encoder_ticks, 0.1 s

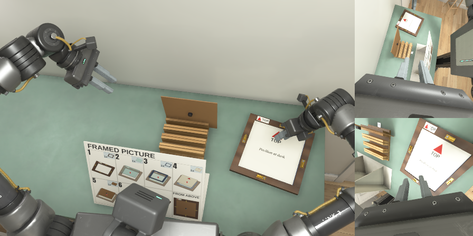R joints 115 63 -113 99 -71 33 108, 487 -384 184, -2 45 -89, 38 -82 -42, 27. L joints 154 30 -131 92 -26 69 -86, 480 142 505, -6 -57 -82, -99 10 0, 26. Torso joints 747. Camera -20 -178 1295, 45 13 -88, 9 -99 -10
3360,2759,759,3179,1239,2422,3281,27,3799,2389,555,3099,1753,2830,1071,26,747

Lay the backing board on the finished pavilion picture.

3401,2676,743,3167,1225,2438,3232,27,3799,2389,555,3098,1753,2831,1071,26,747
